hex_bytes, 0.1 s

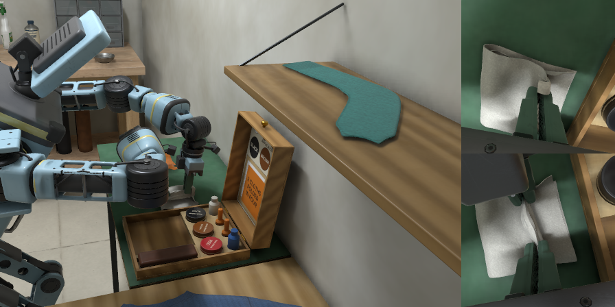R -160 752 1221, 41 90 13, 34 -2 -94, 4. L -95 751 1248, -11 99 -6, 35 -2 -94, 4. Base. Camera 799, 3 44 90, 100 -6 0

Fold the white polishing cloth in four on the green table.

7E88238377ED7F87FAF6280D8208377F9806800F52800800800
